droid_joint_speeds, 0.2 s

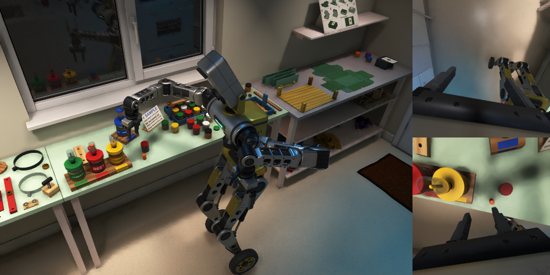R joints 83 59 -76 95 -98 98 -87, 473 -331 202, 5 -6 -100, -85 -52 -1, 48. L joints 52 121 -29 126 -59 99 -162, 221 413 335, 0 0 -100, 0 -100 0, 110. Torso joints 412. Base. Camera 739 1123 1307, -35 -70 -62, -90 43 1

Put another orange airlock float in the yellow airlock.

[-0.49, 0.34, -0.09, 0.40, 0.01, -0.48, 0.30, 0.57, 0.00, 0.00, 0.00, 0.00, 0.00, 0.00, 0.00, 0.00, 0.000, 0.000, 0.000, 0.00]
